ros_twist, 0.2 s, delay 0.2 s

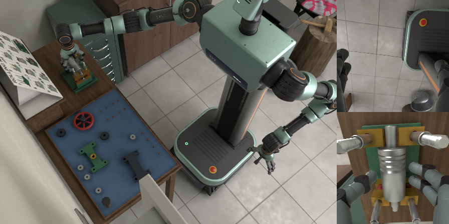R 489 -627 917, 0 0 -100, 100 -8 0, 48, tips 0 -33 145, 12 32 147, -12 32 147. L 93 310 714, 0 0 -100, 0 -100 0, 126, tips 0 75 145, 12 -74 147, -12 -74 147. Base. Camera 882 443 2446, -32 -33 -89, -74 67 2

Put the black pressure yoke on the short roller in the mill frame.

right_twist: {linear: {x: 0.008, y: 0.015, z: 0.176}, angular: {x: 0.00, y: 0.00, z: 0.00}}
right_gripper: {position: 0.049}
right_thumb: {thumb_x: 0.000, thumb_y: 0.000, thumb_z: 0.000}
right_index: {index_x: 0.000, index_y: 0.000, index_z: 0.000}
right_middle: {middle_x: 0.000, middle_y: 0.000, middle_z: 0.000}
left_twist: {linear: {x: 0.000, y: 0.000, z: 0.000}, angular: {x: 0.00, y: 0.00, z: 0.00}}
left_gripper: {position: 0.126}
left_thumb: {thumb_x: 0.000, thumb_y: 0.000, thumb_z: 0.000}
left_index: {index_x: 0.000, index_y: 0.000, index_z: 0.000}
left_middle: {middle_x: 0.000, middle_y: 0.000, middle_z: 0.000}
cmd_vel: {linear: {x: 0.000, y: 0.000}, angular: {z: 0.00}}
